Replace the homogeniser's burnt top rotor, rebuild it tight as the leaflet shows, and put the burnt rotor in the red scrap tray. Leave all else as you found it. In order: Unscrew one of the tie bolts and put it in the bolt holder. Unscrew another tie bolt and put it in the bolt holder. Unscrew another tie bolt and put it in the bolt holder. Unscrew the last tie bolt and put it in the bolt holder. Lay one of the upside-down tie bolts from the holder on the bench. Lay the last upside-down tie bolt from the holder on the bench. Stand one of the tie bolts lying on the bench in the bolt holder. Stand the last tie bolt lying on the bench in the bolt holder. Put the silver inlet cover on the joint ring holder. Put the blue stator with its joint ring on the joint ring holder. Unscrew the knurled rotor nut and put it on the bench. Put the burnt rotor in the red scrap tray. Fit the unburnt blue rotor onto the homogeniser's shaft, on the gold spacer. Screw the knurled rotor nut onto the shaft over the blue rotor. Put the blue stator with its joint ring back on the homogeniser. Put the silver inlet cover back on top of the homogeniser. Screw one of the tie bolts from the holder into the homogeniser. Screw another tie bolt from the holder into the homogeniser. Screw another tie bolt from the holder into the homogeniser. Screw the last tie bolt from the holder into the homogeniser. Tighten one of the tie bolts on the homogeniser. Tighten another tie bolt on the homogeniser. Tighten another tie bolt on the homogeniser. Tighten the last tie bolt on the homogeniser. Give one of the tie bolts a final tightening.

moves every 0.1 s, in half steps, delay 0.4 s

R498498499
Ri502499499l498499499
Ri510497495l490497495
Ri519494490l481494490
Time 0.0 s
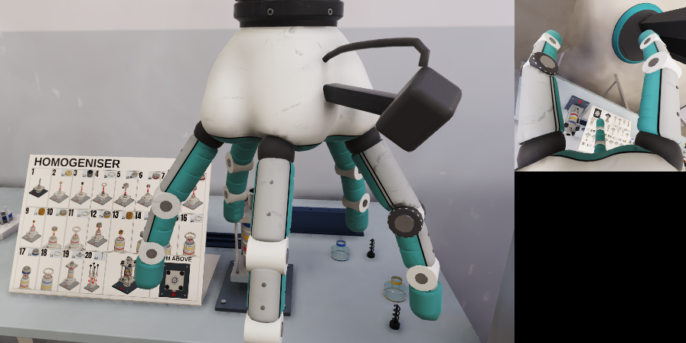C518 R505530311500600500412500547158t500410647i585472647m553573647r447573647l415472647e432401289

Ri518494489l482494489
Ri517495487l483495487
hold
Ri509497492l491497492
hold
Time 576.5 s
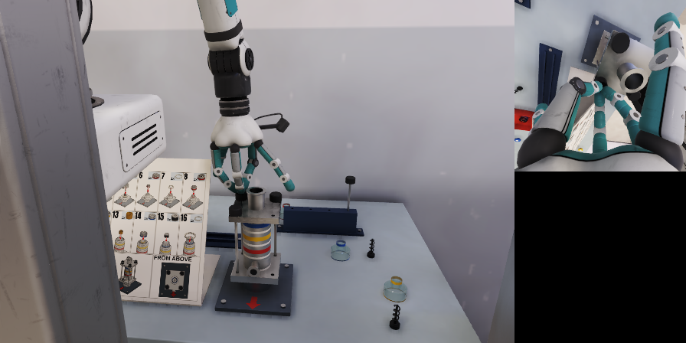C518 R491569441505600494438499422002t500492644i601467638m506507645r493507645l398467638e466415405

R501516498505604496500
R502516496506604494500
R502516496504602493500
R502516496503602495500
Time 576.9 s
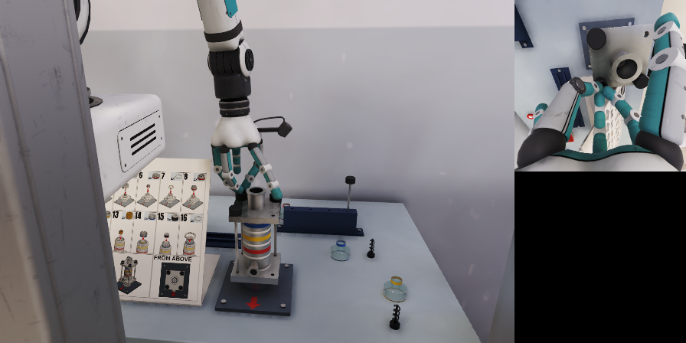C518 R491569441505600494403503475002t500492645i601467638m507506645r494507644l398467638e467416405

R502516496505604496500
R502516496506604494500
R502516496504604493500
R500516496503604495500
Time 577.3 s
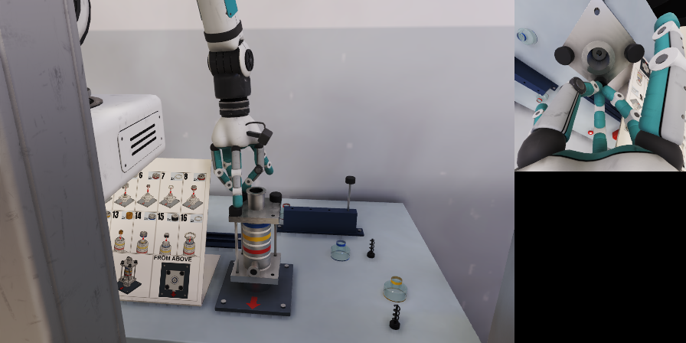C518 R491569441505600494412507547001t500492645i601467638m507505644r494506644l398467638e467416405

R500516496505604496500
R500516496505596496500
R500516496502562496500
hold
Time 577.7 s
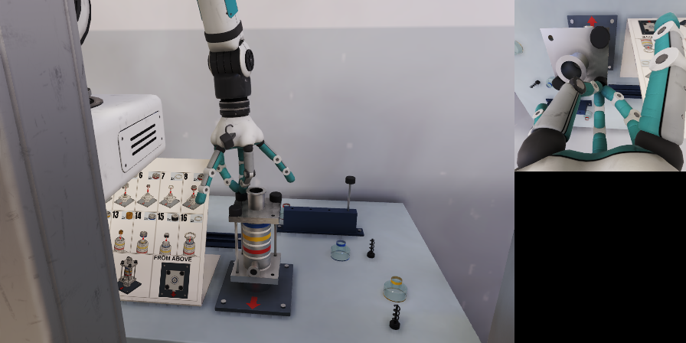C518 R491569441505600494469507595001t500492645i601467638m507505644r493506644l398467638e467416405

hold
R499516497500502500500
hold
hold
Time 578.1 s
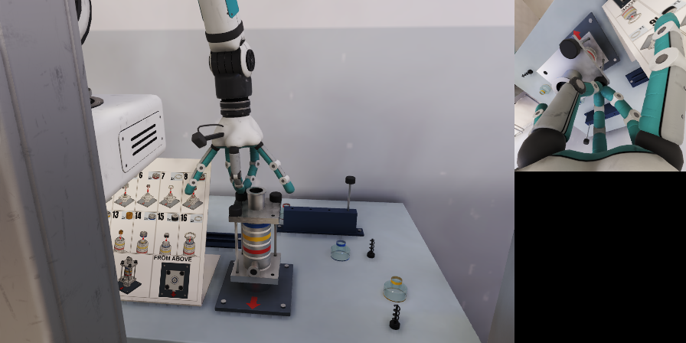C518 R492569441505600494513505599001t500492644i601467638m507505644r493506644l398467638e467416405

R499502497
R499490497499496502500
R499490497498460504500
R500492496495422504500
R500496496495404504500
R501498498497400505500
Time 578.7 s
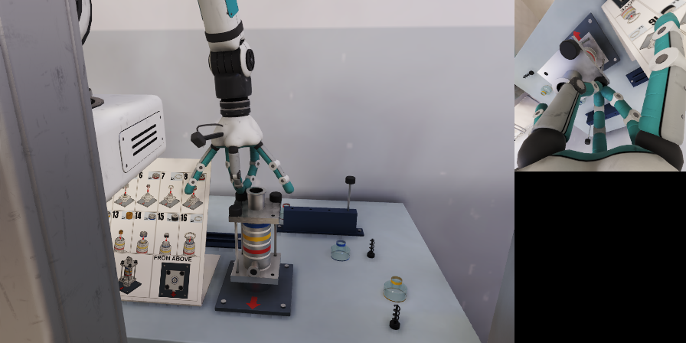C518 R491569441505600494512505599002t500492645i601467638m507506645r493507645l398467638e466415404

R501500498496400507500
R499500497494400506500
R499498497494398506500
R499498497494398506500
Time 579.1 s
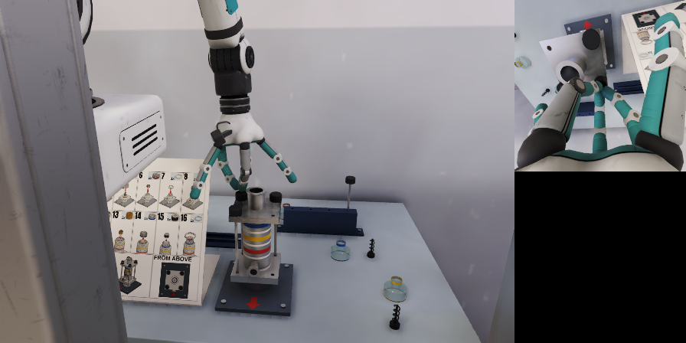C518 R491568441505600494450507586003t500492645i601467638m507507645r493508645l398467638e466415404

R501498498494400506500
R501500498497400505500
R501500498496400507500
R500498496494400506500
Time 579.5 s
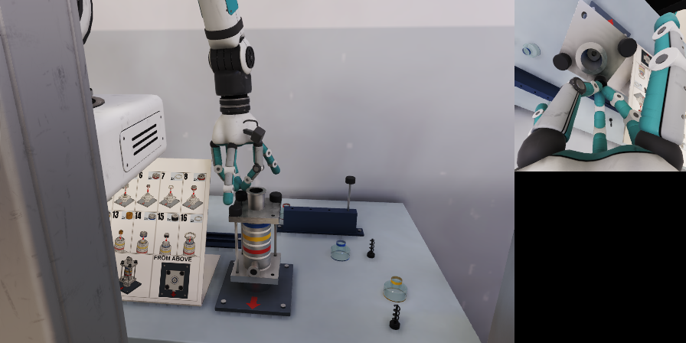C518 R491568441505600494404506529003t500492645i601467638m507507645r493508645l398467638e466415404

R499498497494398506500
R501502498497406505500
R501514498498442504500
R499524497499486502500
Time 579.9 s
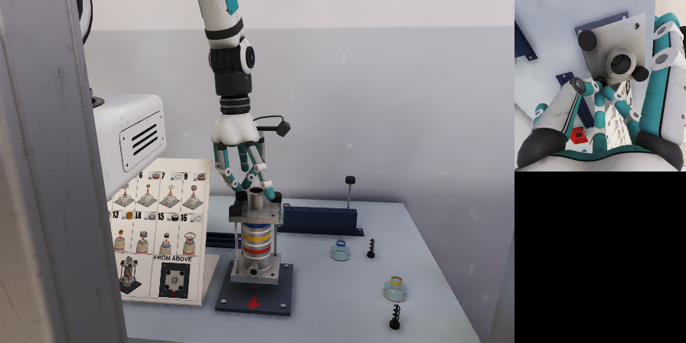C518 R491568441505600494410502457003t500492645i601467638m507507645r493508645l398467638e466415404

R499518497501538498500
R499518497505578496500
R499518497506598494500
R501518498504604493500
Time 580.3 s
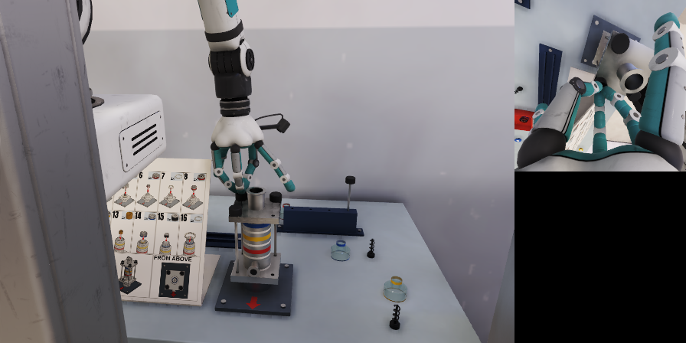C518 R491569441505600494437498422002t500492644i601467638m507507645r493507645l398467638e466415405

R501516498503604495500
R501516498505604496500
R502516496506604494500
R502516496506604494500
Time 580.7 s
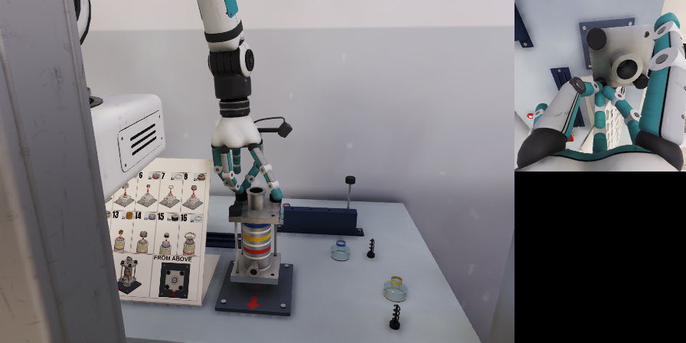C518 R491569441505600494403504475002t500492645i601467638m508506645r494507644l398467638e466416405

R501516498505602496500
R502516496503604495500
R502516496503604495500
R500516496506604494500
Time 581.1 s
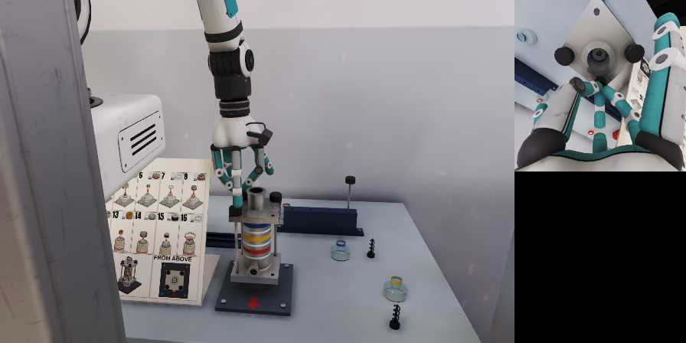C518 R491569441505600495413507548001t500492645i601467638m508505644r494506644l398467638e467416405

R500516496506604494500
R500516496503596495500
R499516497502562496500
hold
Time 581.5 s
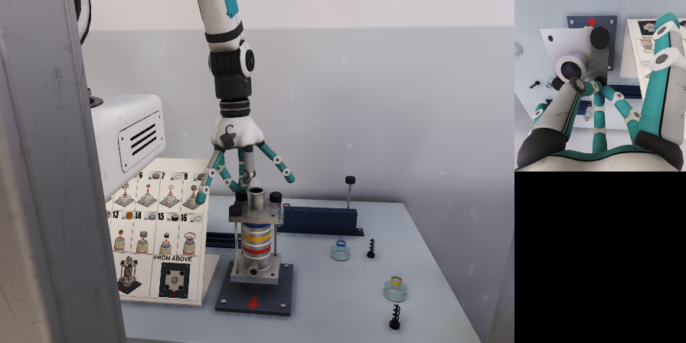C518 R491569441505600494469507595001t500492645i601467638m507505644r494506644l398467638e467416405

hold
hold
R499492497501502503500t500498501i501500499m499504502r500503502l499500499
R500468496504502505500t500490502i505498496m504510502r496509502l495498496
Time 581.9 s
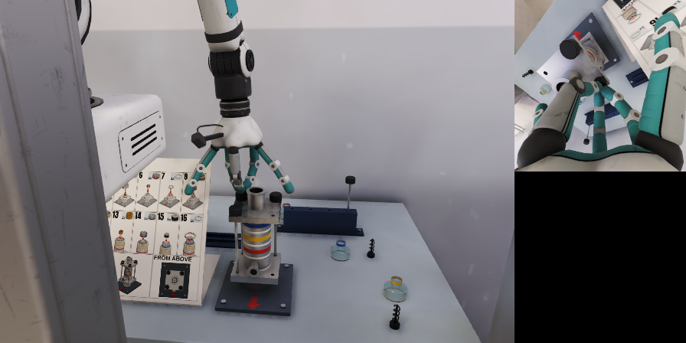C518 R491569441505600494514505599001t500492644i601467638m507505644r493506644l398467638e467416405

R504438497506502506500t500482502i510497492m509515502r492514502l490497492
R507422499508500506500t500482501m510514501r491514501
R521434511507500504500i507498494m507510501l494498495
R540458526505500503500l497499497
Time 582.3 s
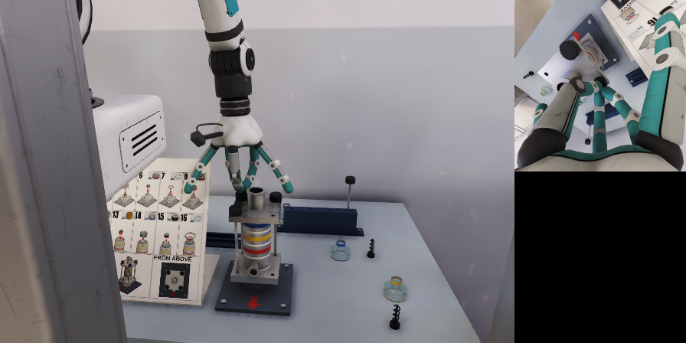C518 R491567441504600495514504599007t500489645i603467637m507509646r492509646l397467637e466414402

R564482546
R582500558
R593512568
R598520571500498500500
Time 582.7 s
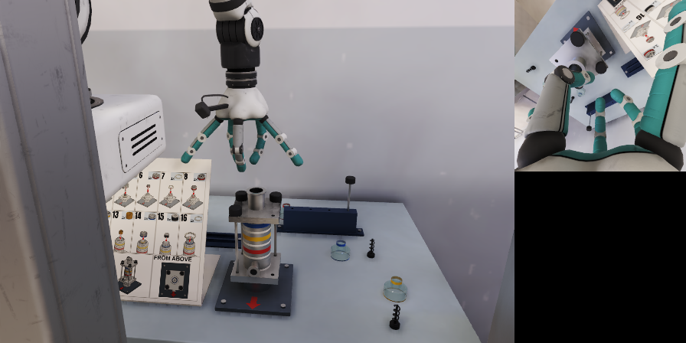C518 R496553444501600500514500599040t500471646i612464630m517522647r484523647l388464630e464408394

R599526569
R599532569
R597534568
R597534568
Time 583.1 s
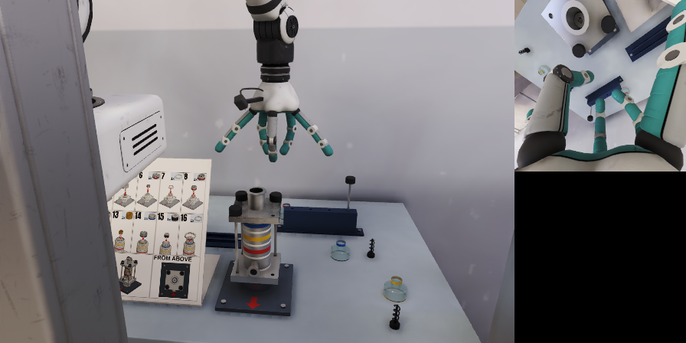C518 R515555458499600500513500599042t500471646i613463629m517523647r483523647l387464629e474417403

R596534570501498498500
R593534568
R585532562
R575530554
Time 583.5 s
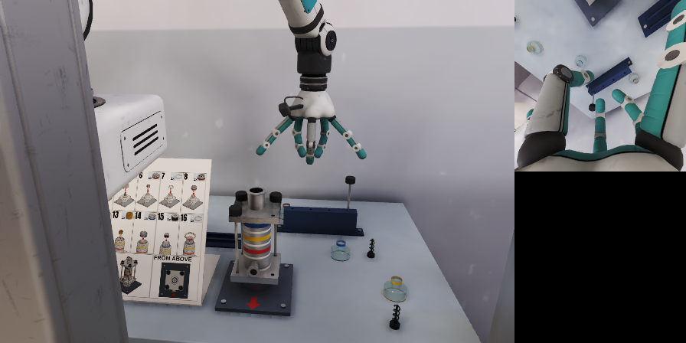C518 R536563473499600500513500599042t500471646i613463629m517523647r483523647l387464629e486434413

R560538541
R541554529
R523558517
R508554506
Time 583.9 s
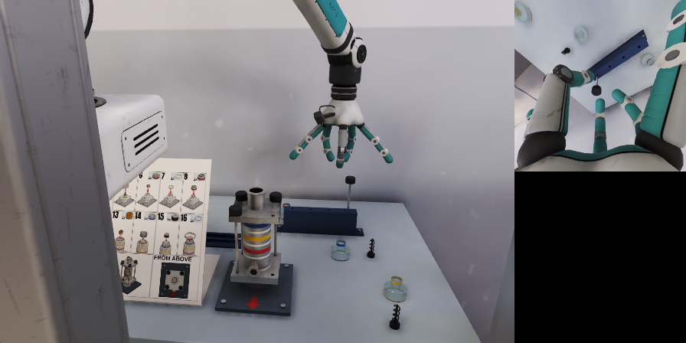C518 R555570487499600499512501599042t500471646i613463629m517523647r483523647l387464629e496458420

R500534500
R496514498
hold
hold
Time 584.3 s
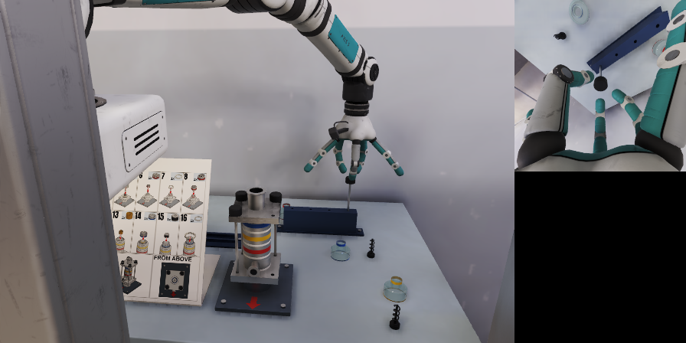C518 R561582492499600499512501599042t500471646i613463629m517523647r483523647l387464629e499476423

hold
hold
hold
R496496498
hold
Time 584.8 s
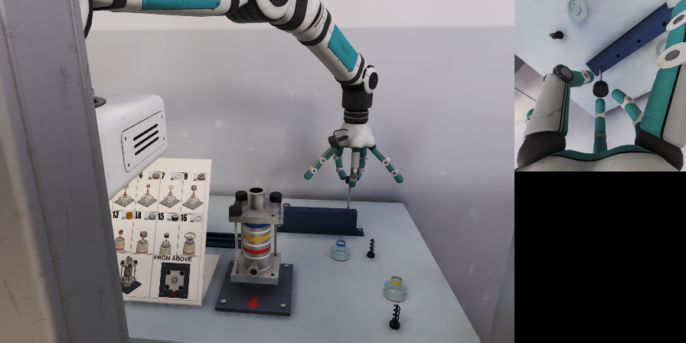C518 R561584492500600500512500599042t500471646i613463629m517523647r483523647l387464629e499477423

hold
R496498498
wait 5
Rt500503500m498497500r502497500
Rt500507500m496494500r504494500
Rt500510500m494492500r506492500
Rm496495500r503495500
Rt500505500m496495499r504495499
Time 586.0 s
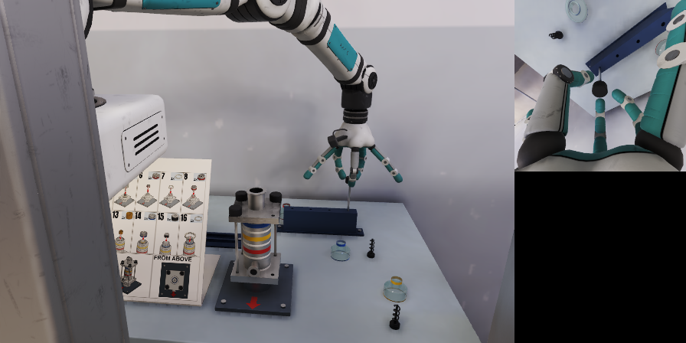C518 R561584492500600500512500599042t500471646i613463629m517523647r483523647l387464629e499477423

Rt500502499
Rt500511494i496501503m493491495r507491495l502501502
Rt500519488i494502505m489485490r511486490l504501504
R497486496t500520487i494502505m489485489r511485489l506502505
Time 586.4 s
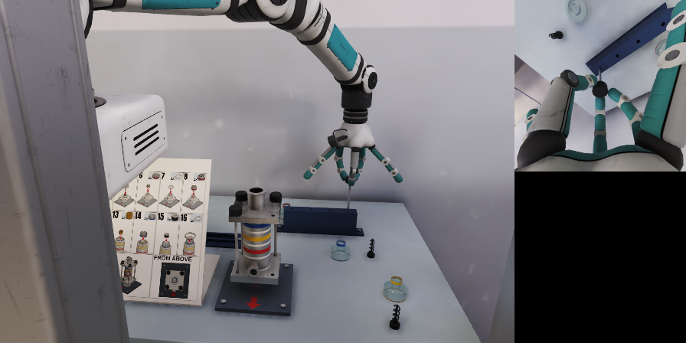C518 R561584492500600500512500599024t500481647i613463629m512516647r488516647l387464629e499477423

R497466496t500518489i494502505r510486490l506502505
R499440497i494502505m490486490l506502505
R498420499t500519489i494502504r510485490l506502505
R493412492500506500500t500519488i494502504m490485489l506502504
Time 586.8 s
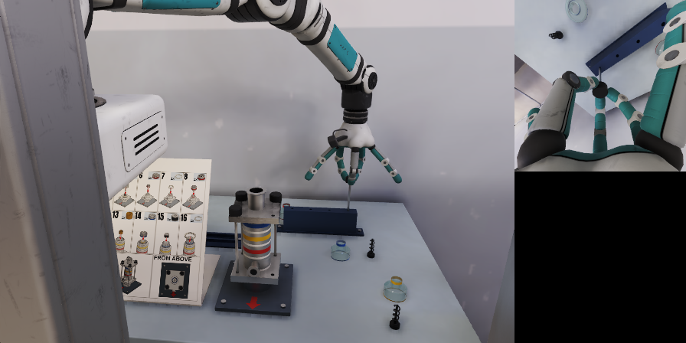C518 R561583492500600500512500599019t500483645i608465633m510514646r490514646l391465632e499476423

R484418483500520500500i494502504l506502504
R473430465500542500500i493502504l507502504
R459446446500568500500i493502504m490486490l507502504
R447454430499590502500i494502503l507502504
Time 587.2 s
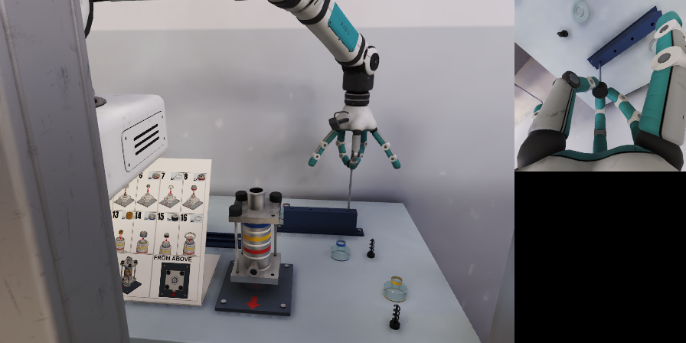C518 R560568491500600500514500599019t500483645i601467638m510514646r489514646l398467638e498464421

R439458419499602502500i495502503r511485489l507502503
R436458416499608502500
R436458416499610502500
R435458418499610502500
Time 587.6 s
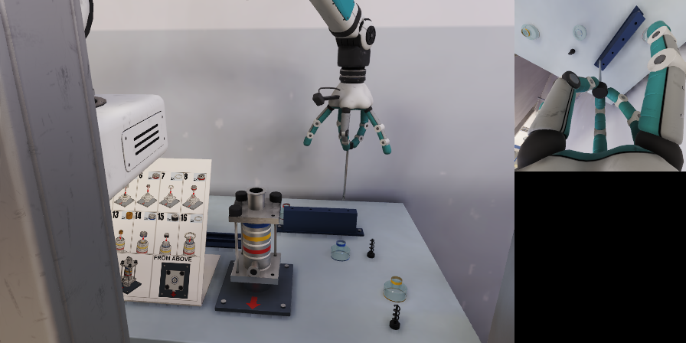C518 R554557483500600501549499587019t500483645i594469643m510514646r489514646l405469642e494449417

R438458417499608502500
R438458417497608501500
R438458417497610501500
R436458416500610500500
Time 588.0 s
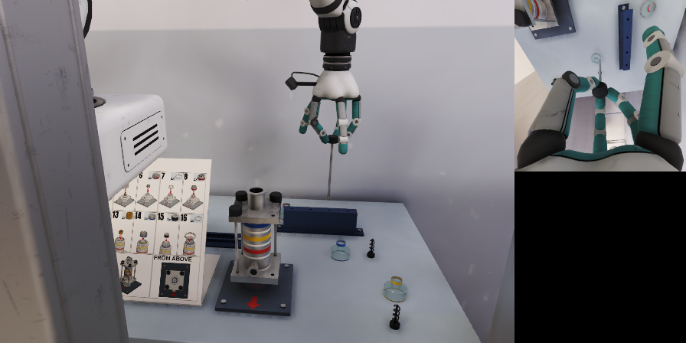C518 R539548464500600501599500516019t500483645i590471645m510514646r490514646l411471645e484424403

R436458416500610500500
R436458416499610502500
R438462417499610502500
R440468418499608502500
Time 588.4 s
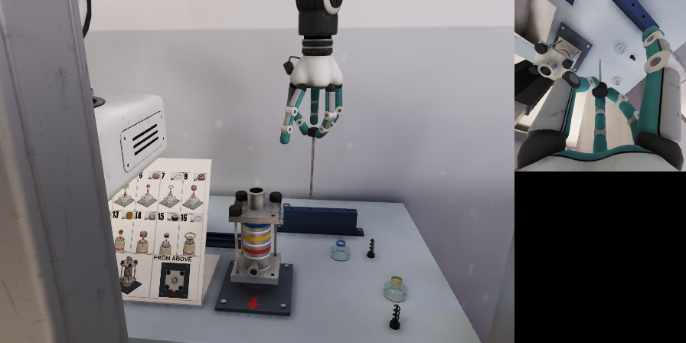C518 R526539446501600501580500440019t500483645i590471645m510514646r490514646l411471645e472410390

R450480432499590502500
R462494448499568502500
R478512470499540502500
R490526485497520501500
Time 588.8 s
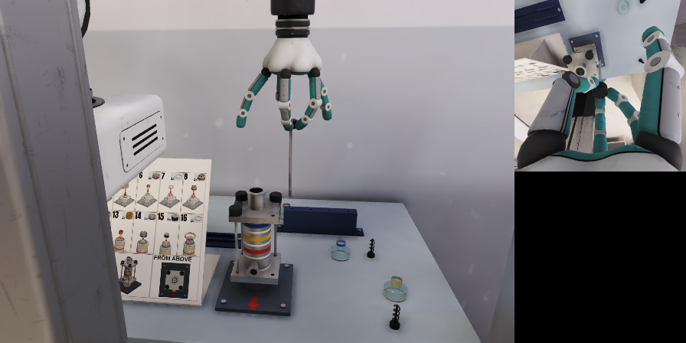C518 R514532431501600501521501402019t500483645i590471645m510514646r490514646l411471645e462402379

R497522496
R501510498t500520487i499500500m490485489r510484489
R501500498
hold
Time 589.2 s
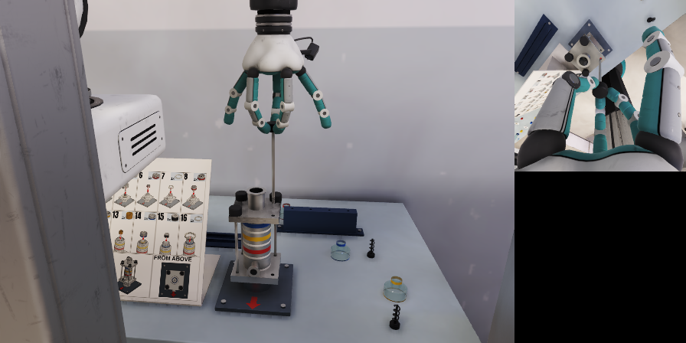C518 R507533421500600500477500403019t500483645i590471645m510514646r490514646l411471645e455399371

hold
hold
R502500501
hold
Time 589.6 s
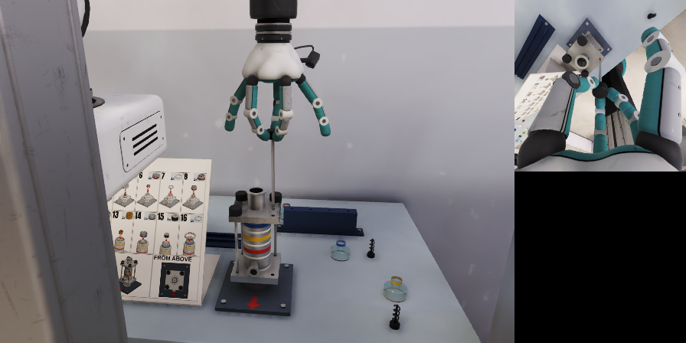C518 R507535421500600500476500403019t500483645i589471645m510514646r489514646l411471645e455400372

R503500499
hold
hold
hold
hold
